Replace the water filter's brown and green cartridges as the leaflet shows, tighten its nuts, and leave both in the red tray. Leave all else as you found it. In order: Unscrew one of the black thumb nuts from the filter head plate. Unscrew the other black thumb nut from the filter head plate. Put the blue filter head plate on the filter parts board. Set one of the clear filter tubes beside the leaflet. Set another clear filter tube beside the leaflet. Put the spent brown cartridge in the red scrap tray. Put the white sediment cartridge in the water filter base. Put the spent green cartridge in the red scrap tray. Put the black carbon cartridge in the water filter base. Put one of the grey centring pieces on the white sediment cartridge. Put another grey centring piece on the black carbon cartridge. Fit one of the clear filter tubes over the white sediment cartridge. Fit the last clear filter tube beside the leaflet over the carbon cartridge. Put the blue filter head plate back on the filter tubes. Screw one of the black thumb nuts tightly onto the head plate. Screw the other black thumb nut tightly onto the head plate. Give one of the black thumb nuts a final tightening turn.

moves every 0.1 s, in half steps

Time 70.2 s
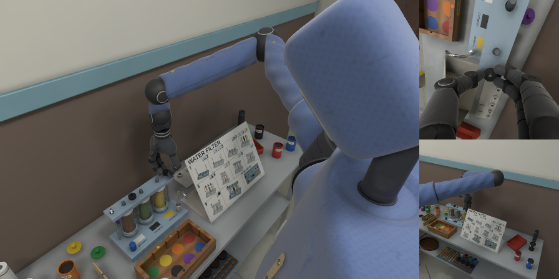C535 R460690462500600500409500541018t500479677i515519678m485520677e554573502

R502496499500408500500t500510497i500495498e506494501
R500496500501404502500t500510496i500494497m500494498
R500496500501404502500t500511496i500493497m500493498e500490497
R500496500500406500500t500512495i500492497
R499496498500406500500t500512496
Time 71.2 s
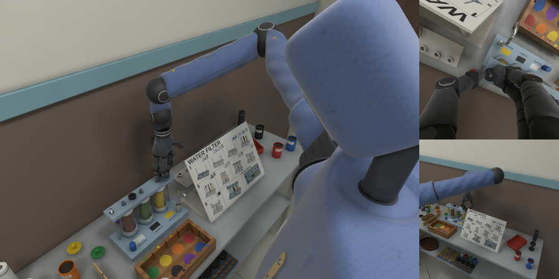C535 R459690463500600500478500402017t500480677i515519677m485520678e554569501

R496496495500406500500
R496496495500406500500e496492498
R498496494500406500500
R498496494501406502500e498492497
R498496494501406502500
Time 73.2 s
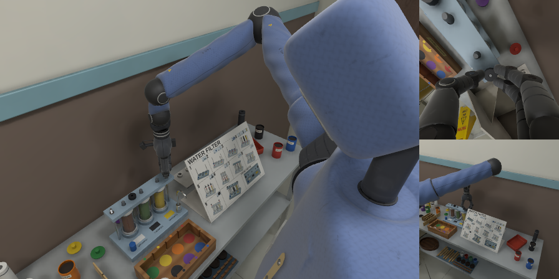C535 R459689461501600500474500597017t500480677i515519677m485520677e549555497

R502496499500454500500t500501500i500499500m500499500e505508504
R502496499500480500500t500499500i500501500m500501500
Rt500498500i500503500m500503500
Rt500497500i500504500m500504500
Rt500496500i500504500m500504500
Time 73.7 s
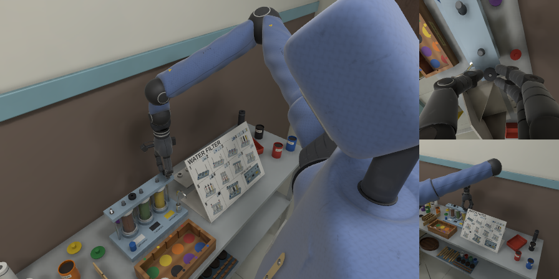C535 R459689462501600500460500592023t500477677i515522678m485523678e549555497

Rm500502500
Rt500497499
R500498497501518502500i500501500m500501500
R499498496501556502500
R499498496500584500500
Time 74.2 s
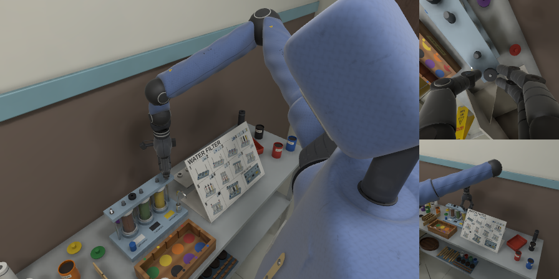C535 R459689461500600500487500599030t500473676i515525678m485525678e550557497

R499498498500594500500
R499496498500596500500e502514503
R500496497500596500500
R499496496500596500500
R500498497500594500500e500516503
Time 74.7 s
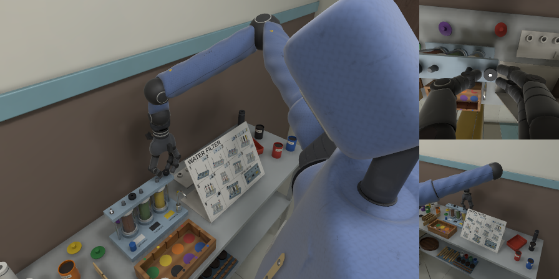C535 R459689462500600499570500571030t500473676i515525678m485525678e551561499

R500498500500594500500
R500496500500596500500
R502498499500596500500e505514504
R500496497502596499500
R500496497502596499500
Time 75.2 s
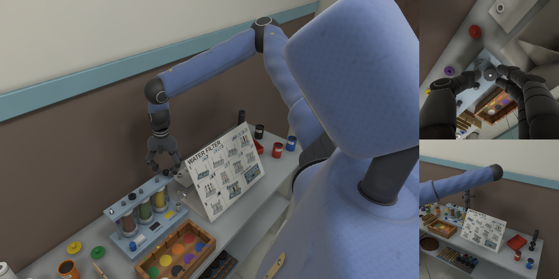C535 R459689462500600499600500497030t500473676i515525678m485525678e551564499

R502498499500594500500e509518506
R502498499500594500500
R502496499500596500500e508510504
R503496500500596500500
R503496498500596500500
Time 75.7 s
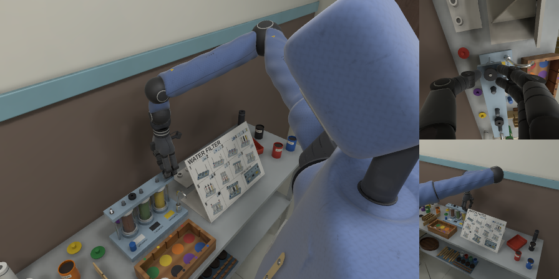C535 R459689463500600499552499415030t500473676i515525678m485525678e553567500

R503498498500594500500e504512502
R503498498502594499500
R502496496502596499500
R502498496500596500500e508514504
R503498498500594500500
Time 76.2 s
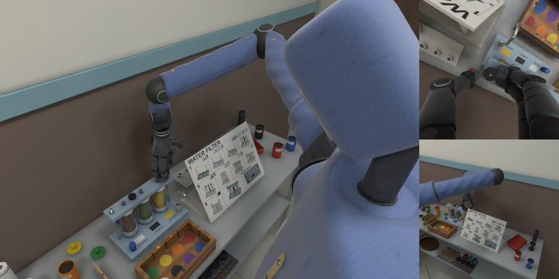C535 R459689463500600500465500406030t500473676i515525678m485525678e554570501

R504496495500594500500e504510502
R504496495500596500500
R502496496500596500500e504510502
R502498496500594500500
R501496494500594500500t500502500i500498500m500498500
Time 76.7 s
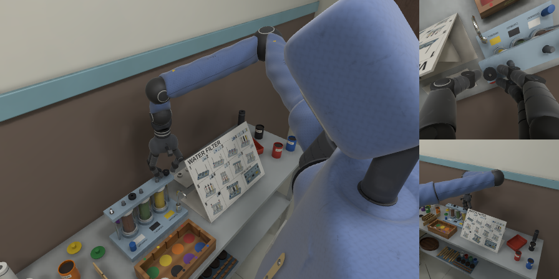C535 R460689462500600500405500470030t500473676i515525678m485525678e555572501

R502498493500596500500t500504500i500495500m500495500e501510502
R502498493500596500500
R501496494500596500500t500504500i500495500m500495500
R499496496500596500500t500504500i500496500m500499500e497508500
R500498497502570499500t500504500m500501500
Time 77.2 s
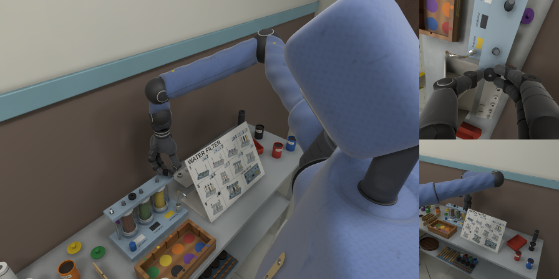C535 R460689462500600500413500549020t500477676i515519678m485521678e554574502

R500498497500500500500t500502499i500499499m500497499
R502498499500436500500t500506497i500495498m500494498
R503498500500410500500t500510496i500492497m500491497e506496501
R503496500500406500500t500511496
R502496499501404502500e504492499
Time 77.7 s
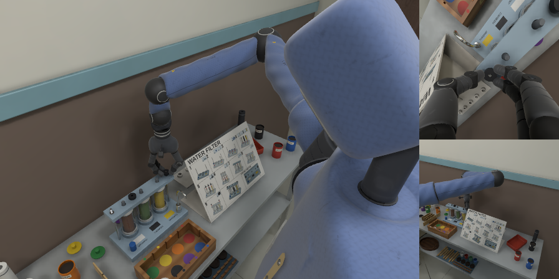C535 R460690462500600500400500504017t500479676i515518678m485519677e554573502

R500496500501406502500i500492498m500492498
R500496500500406500500
R500496500500406500500e498492497
R500496500500406500500
R499496498500406500500
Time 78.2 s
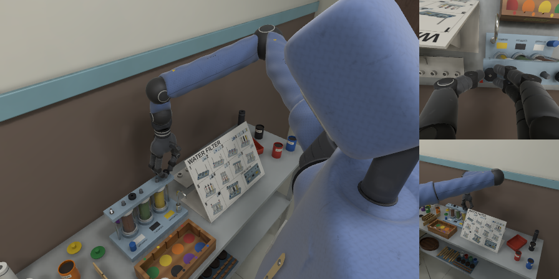C535 R460689463500600500441499419017t500479676i515518678m485519678e555571501

R499496498500406500500e496496498
R499496498501406502500
R498496497501408502500e499492498
R498496497502408499500
R498496497502406499500
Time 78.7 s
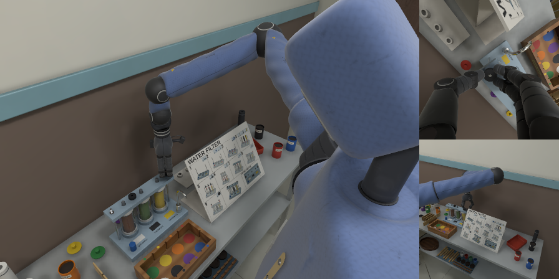C535 R459689463500600499525499403017t500479676i515518678m485519678e553569501

R498496497501406502500e502492499
R498496497501406502500
R499496496500406500500
R499496496500406500500e496492498
R498496494500406500500
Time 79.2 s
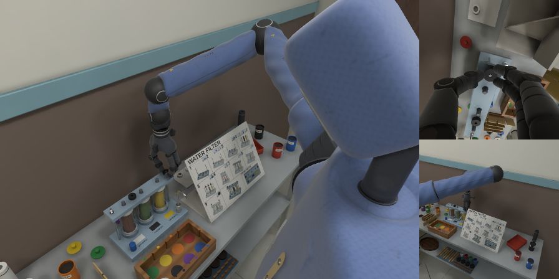C535 R459689463500600499591499459017t500479676i515518678m485519678e552566500

R500496493501406502500e498490497
R501496494501404502500
R501496494500402500500
R501496494500402500500e495488496
R501496494500402500500
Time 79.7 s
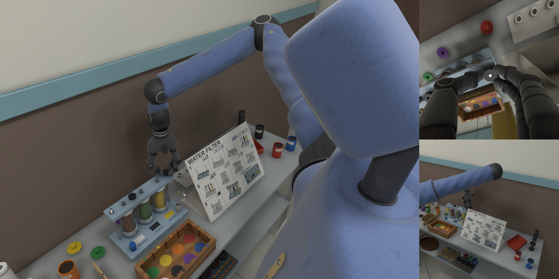C535 R459689462501600500588500548017t500479676i515518678m485519678e551562499

R502496493500402500500
R504496495500402500500e502494499
R504496495500404500500
R504496495500404500500e502492499
R503496498498404501500
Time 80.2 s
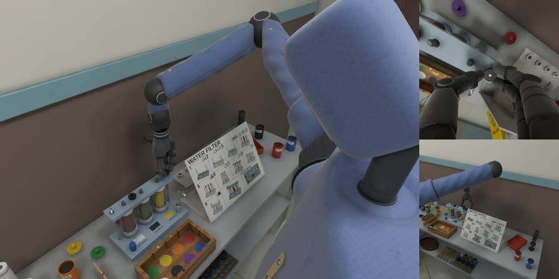C535 R459689462500600500515500599017t500479676i515518678m485519678e550559498

R503496498500404500500e500488497
R503496498500414500500t500507498i500494498m500494498
R502496496500444500500t500502499i500498499m500499499
R503496498500474500500t500499500i500501500m500501500e506516505
R502496499500490500500t500498500i500502500m500502500
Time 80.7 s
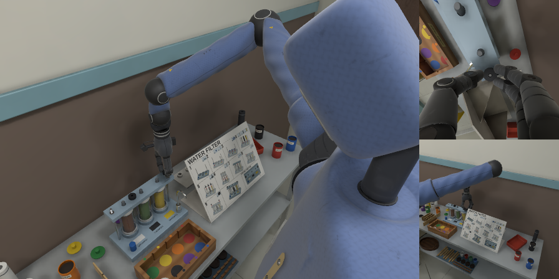C535 R459689462500600500462500592020t500478676i515520678m485520678e550558498

R500498497t500497500i500503500m500503500
Rt500497500i500504500m500504500
hold
R500496497500510500500i500504500m500503500
R500498497500544500500t500499500
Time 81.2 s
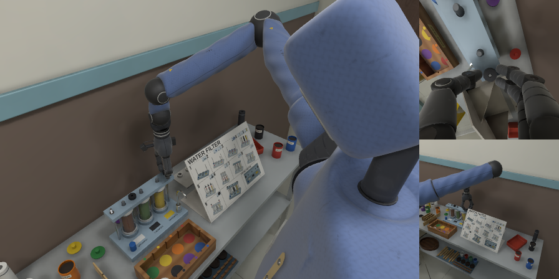C535 R459689462500600500468500595028t500474676i515524678m485525678e550558498

R499500496500578500500
R499498496500594500500e500516503
R499498498500596500500
R499496498500596500500e502514503
R500496497500596500500
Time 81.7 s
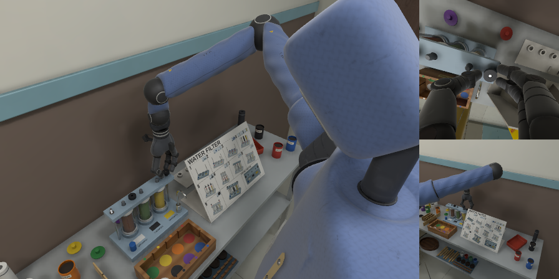C535 R459689462501600499553500585029t500474676i515526678m485526678e551562499

R500496497500594500500
R502498499500594500500e505514504
R499498498502596499500
R499498498502596499500
R500498497500594500500e508514504
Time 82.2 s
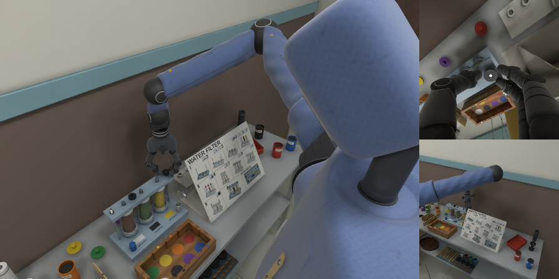C535 R458690462501600499599499511029t500474676i515526678m485526678e551565500

R502496499501594502500
R502496499501596502500
R503496500500596500500e505514504
R503496500500594500500
R502498499500594500500e504512502
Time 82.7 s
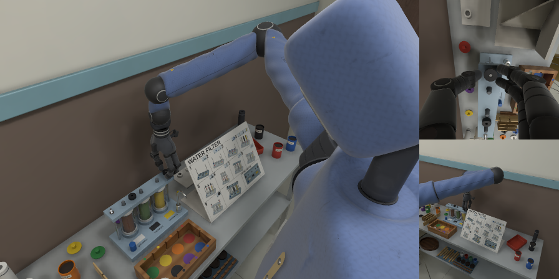C535 R459689463500600499570500429029t500474676i515526678m485526678e553568501

R503498498500596500500
R502496496500596500500
R503496498500596500500e504510502
R503498498500594500500
R502496496500594500500
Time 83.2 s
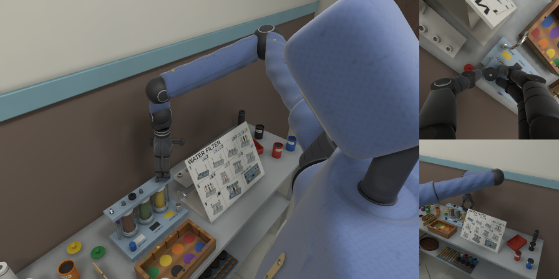C535 R459689463499600500487500401029t500474676i515526678m485526678e554571501

R504498495500596500500e501512502
R504496495500596500500
R502496496500594500500e504508502
R502498496500594500500
R502498496500596500500
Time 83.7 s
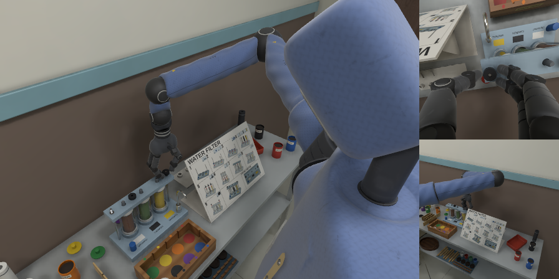C535 R459689463499600500419500441029t500474676i515526678m485526678e555573502

R504498495500596500500e504508502
R501496494500594500500t500504500i500495500m500495500
R501496494500594500500
R501496494500596500500t500504500i500494500m500495500e501510502
R501498494500596500500t500499500i500495500m500495500
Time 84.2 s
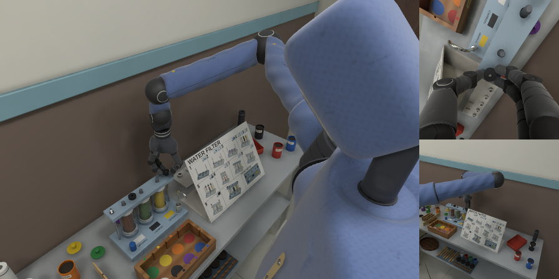C535 R460689462500600500407500536021t500477676i515520678m485521678e555575502

R499496496500586500500t500501499i500499499m500498499
R500498497500524500500t500505499i500498499m500497499e503500500
R503498498500450500500t500508498i500496498m500495498
R503496498500414500500
R503496500500406500500t500507498i500494498m500495498e506498501
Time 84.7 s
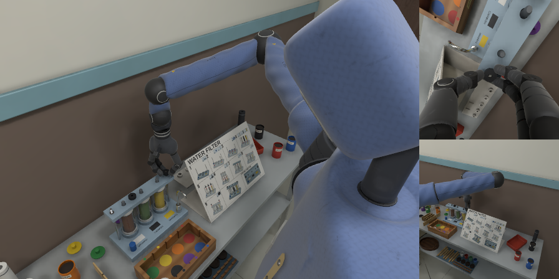C535 R460690462500600500402500519018t500478676i515519678m485520678e555575502

R500496500500406500500m500494498
R500496500500404500500e503496500
R500496500500406500500
R500496500501406502500e504492499
R500496500501406502500
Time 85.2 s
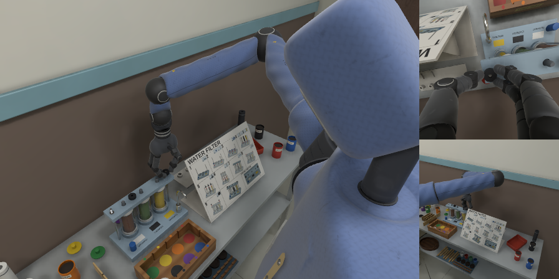C535 R460689462499600500424500435018t500478676i515518677m485519678e555573502

R499496498500406500500
R497496500500406500500e499492498
R497496500500406500500
R498496497501406502500
R498496497501406502500e499494498
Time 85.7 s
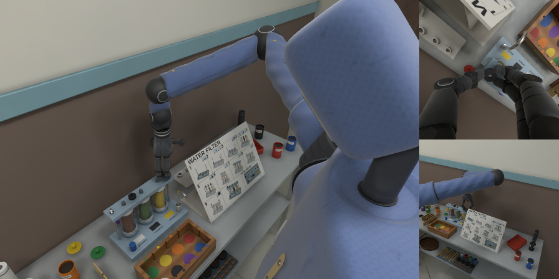C535 R459690463499600500503500400018t500479676i515519678m485519678e555571501

R498496497500406500500
R498496497500406500500
R498496497500406500500e496492498
R496496495501406502500
R498496494501406502500
